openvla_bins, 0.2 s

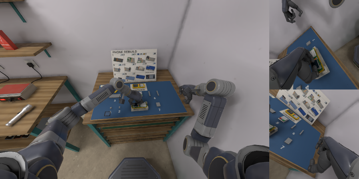R 309 55 583, -1 69 72, -8 -72 69, 25, tips 17 19 107, 16 75 107, 6 43 74, -10 40 66, -21 39 60. L 12 114 664, 0 69 72, -100 5 -5, 5, tips 18 -31 105, 18 -60 106, 6 -44 74, -10 -40 66, -21 -39 59. Base. Camera 607, 0 -69 -72

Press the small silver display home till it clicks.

128 128 128 128 128 128 66 128 128 128 128 128 128 128 128 128 128 128 128 128 128 128 128 133 133 128 128 128 10 128 127 128 128 129 128 128 128 126 128 128 127 128 128 126 128 128 128
